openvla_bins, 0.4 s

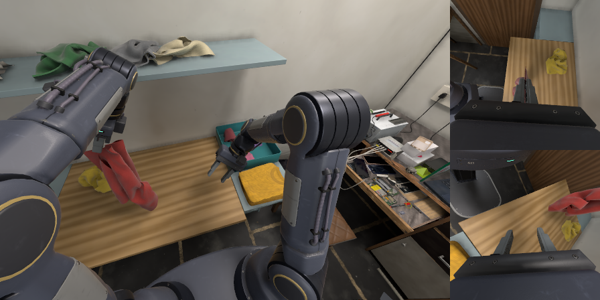R -31 101 640, -57 74 36, -82 -47 -33, 51. L -347 -9 449, -54 68 50, -28 -70 65, 2. Base. Camera 1573, 0 -68 -73

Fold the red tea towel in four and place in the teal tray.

113 126 128 81 144 157 125 128 128 128 128 128 128 0 128 128 128
